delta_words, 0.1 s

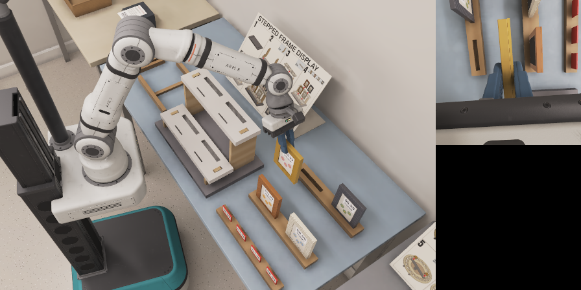R 199 986 737, 22 93 -29, -84 3 -54, 14. Base. Camera 1252, 0 80 60, 100 0 0

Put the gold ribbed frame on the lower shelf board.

R left 46 up 20 near 15 tipaway 0 close 14 B500500500
